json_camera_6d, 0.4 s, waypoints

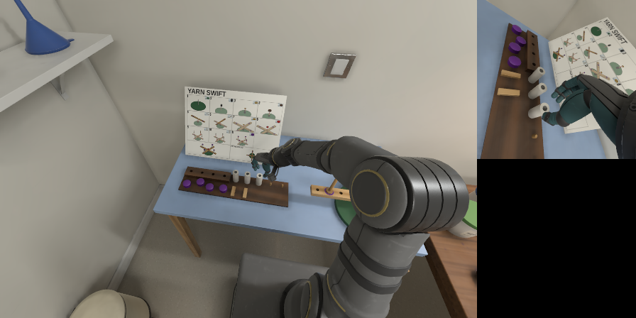R 83 47 731, 0 65 76, -64 -58 50, 32, tips 13 17 104, 18 61 105, 3 62 105. Base. Camera 682, 0 -65 -76
{"arm": {"position": [0.083, 0.047, 0.731], "rotation": [-0.767, 0.489, -0.416, -0.642, -0.583, 0.498], "gripper": 0.032, "thumb": [0.013, 0.017, 0.104], "index": [0.018, 0.061, 0.105], "middle": [0.003, 0.062, 0.105]}, "base": [0.000, 0.000, 0.000]}

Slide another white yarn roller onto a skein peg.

{"arm": {"position": [0.083, 0.072, 0.761], "rotation": [-0.767, 0.488, -0.416, -0.642, -0.583, 0.498], "gripper": 0.031, "thumb": [0.013, 0.017, 0.104], "index": [0.018, 0.061, 0.105], "middle": [0.003, 0.061, 0.105]}, "base": [0.000, 0.000, 0.000]}
